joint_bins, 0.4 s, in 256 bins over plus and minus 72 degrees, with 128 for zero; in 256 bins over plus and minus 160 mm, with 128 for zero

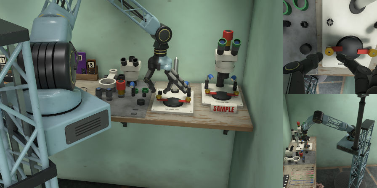R joints -50 61 -48 98 -122 -50 -152, 718 206 83, -1 0 -100, 61 -79 -1, 34, tips 0 -30 176, 30 125 157, 0 28 178, -30 125 157. Torso joints 603. Base. Camera -305 -753 717, 62 66 -43, 73 -69 -1

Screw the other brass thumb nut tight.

128 128 128 128 128 128 128 59 128 128 128 128 128 128 128 128 128 128 128 128 128 128 128 128
